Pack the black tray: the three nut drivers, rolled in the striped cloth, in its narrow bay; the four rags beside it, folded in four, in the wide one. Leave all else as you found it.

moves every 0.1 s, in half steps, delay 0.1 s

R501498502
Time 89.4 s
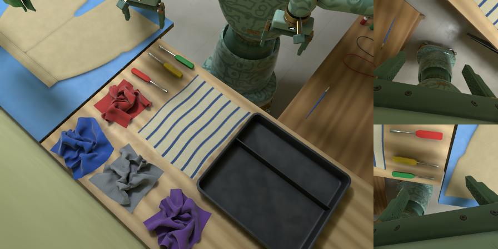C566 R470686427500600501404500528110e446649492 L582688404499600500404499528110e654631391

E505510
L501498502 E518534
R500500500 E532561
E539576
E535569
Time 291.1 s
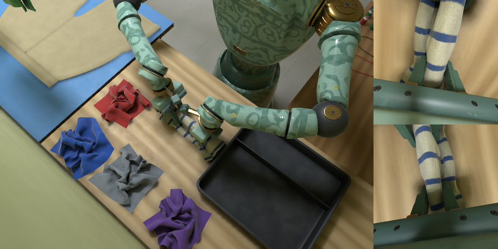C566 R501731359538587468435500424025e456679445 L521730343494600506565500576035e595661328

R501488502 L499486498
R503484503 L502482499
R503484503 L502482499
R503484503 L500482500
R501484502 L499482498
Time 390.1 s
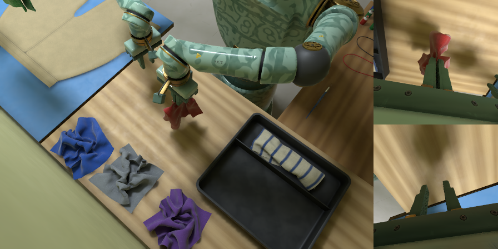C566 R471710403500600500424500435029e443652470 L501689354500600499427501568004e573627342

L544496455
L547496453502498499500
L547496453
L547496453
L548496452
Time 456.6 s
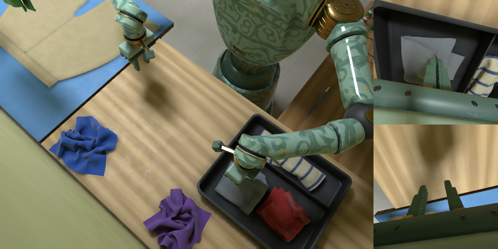C566 R466710401500600500433500426034e443657470 L546715307500600500564500576002e616661326

L503424497497500500500
L500424497496498501500
L497424500495500504500
L497424503494500505500
L497424503494500505500
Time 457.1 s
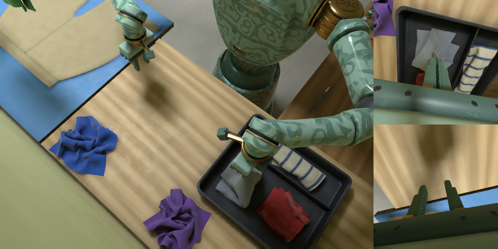C566 R466710401500600500433500426034e443657470 L546692307497600496564506577002e618648326

L494424502494500505500
L491424502492500506500
L491424505492500506500
L488426507495500509500
L484428509497500513500
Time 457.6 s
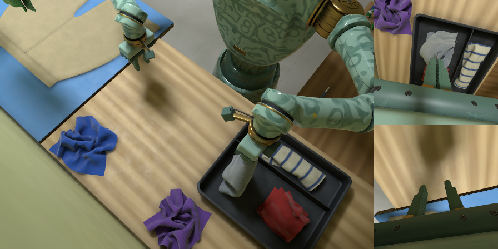C566 R466710402500600500433500426034e443657470 L544671308490599490563514576002e617638327

L476428512500500513500
L469430516500502513500
L463436521500502516500
L457442523500500516500
L448454528500500516500
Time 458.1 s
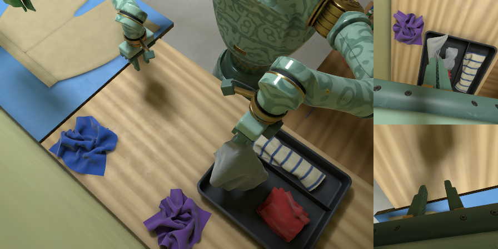C566 R466710402500600500433500426034e443657470 L536654312478597490562522575002e613631329

L440468535502500514500
L438484539501500510500
L440494540
L443498538
L447500537
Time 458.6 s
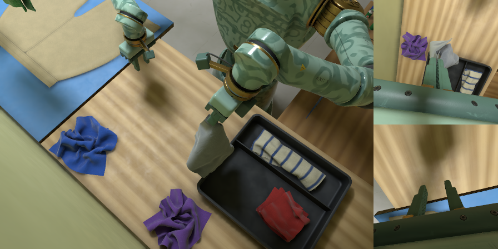C566 R466710402500600500433500426034e443657470 L519648321470595491560526576002e602628331

L461500528
L476500518
L489498509
hold
hold
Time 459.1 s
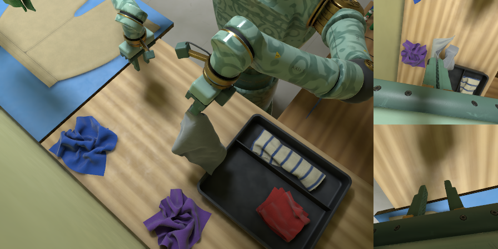C566 R466710401500600500433500426034e443657470 L511649327470595491560526576002e594626333

hold
hold
hold
hold
hold
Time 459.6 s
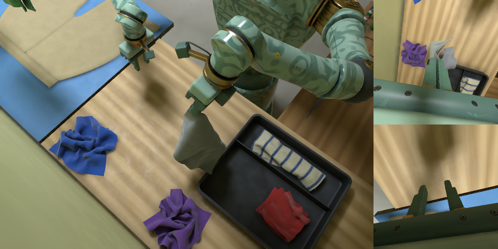C566 R466710402500600500433500426034e443657470 L511648327470595491560526576002e594626333

hold
L503498500500502500500
R500498503 L511498504499508498500
R498498504 L521500506496516495500
R497496505 L530500511495524494500
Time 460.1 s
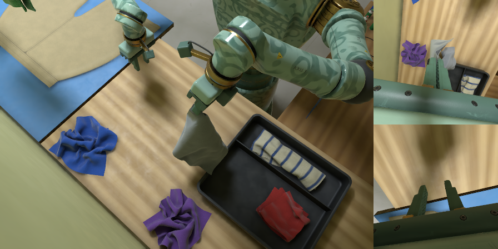C566 R466710402500600500433500426034e443657470 L513649327471595492564526573002e594626333

R494496505 L536500514494532492500
R494498505 L538498515494534492500
R494498508 L537500516494534490500
R494496508 L534500516494534490500
R492496506 L533500514495534491500
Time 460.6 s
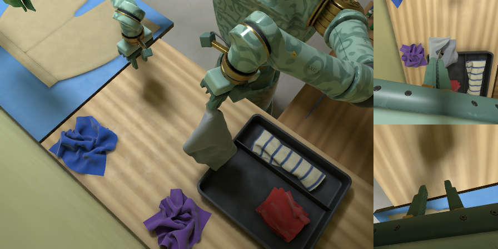C566 R464710403500600500433500426034e443656472 L522649331476597493584524548002e600627331

R492498506 L530500511495532491500
R494498508501500502500 L526500512494532490500
R492496509 L524500513492534491500
R491496508 L522502513494534492500
R492496506 L519502513495534491500
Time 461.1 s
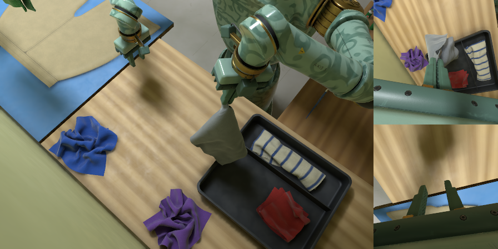C566 R462709405500600500433500426034e443656474 L530649334482598494597519517002e604627330

R491498508 L516502513495534491500
R491498511 L514502514495532491500
R492496509 L512502514496532493500e500492503
R492494509 L512504514498534491500e505490503
R489496509 L512508514498534491500e505490503
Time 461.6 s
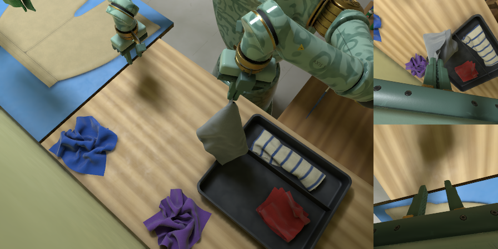C566 R460708407500600500433500426034e443656477 L534650338488599494598511485002e605627331

R488496510 L509510514498534494500e503498500
R488496510500500500497 L507512512498534494500
R488496510 L505514512498536491500e498498501
R489498512 L502518512498534491500e497494503
R488498513499500498500e500508516 L496522514499528493500e490504501
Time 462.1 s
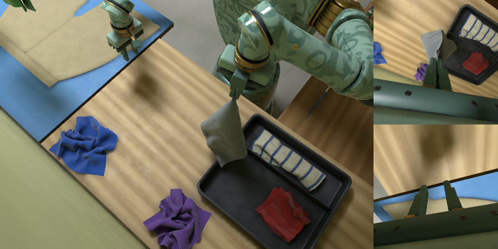C566 R456707410500600500433500426031e443655481 L535655341494600495587502450002e605626331

R486498514497500497500 L489530517500520494500
R486500512496500495500 L472540523503510495500
R488498510496500495500 L460546531505504496500
R488498510496500495500 L457548536503500497500
R491498508496500495500 L458548538502500499500
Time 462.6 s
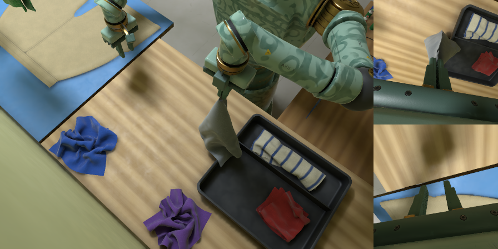C566 R452707413504600497433500426031e443657486 L529665347499600498582500442002e598630331

R495500507496500495500 L460548536504500499500
R498500504 L462544532
R498498501499500498500 L476526521502500499500
hold
R501498502
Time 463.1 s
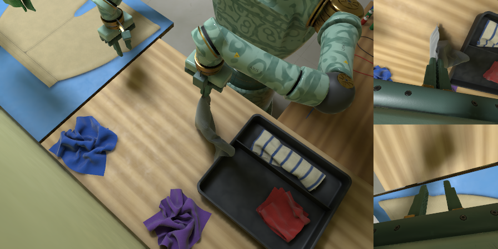C566 R451707414507600495433501426031e443658489 L519675355501600500582500442002e586637332

hold
L501500502
L491514511500498500500
R500500503 L472534523498494501500
L460548533498492501500
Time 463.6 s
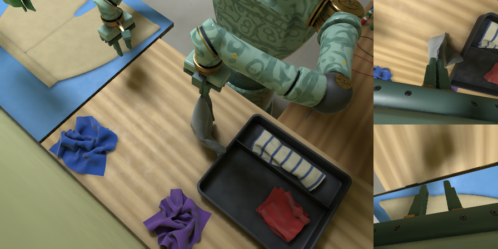C566 R451707414507600495433501426031e443658489 L518678356500600500583500444002e585637332

L459552535501492502500
L460550533501492502500
R501498502498500501500 L460550533498490501500
L460550533498490501500
L459552535501492502500
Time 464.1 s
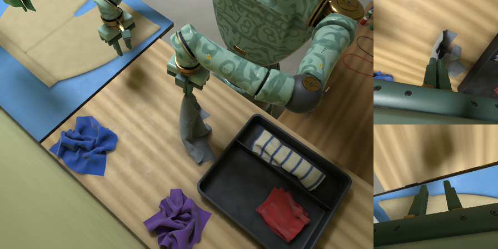C566 R451707415506600494433500426031e443658490 L505694366500600500588500452002e571647338

L460550533501490502500
R500500500 L462548532498488501500
L465544530498480501500
L469538526498470501500
L472532523498466501500
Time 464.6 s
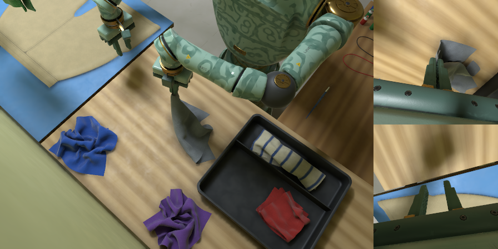C566 R451708415506600494433500426031e443658490 L495706374500600500594500465002e562654344

R501498502 L475530523501466502500
R500498503 L476528521501466502500
L477526519500464500500
L479526518498464501500
L479524518498464501500
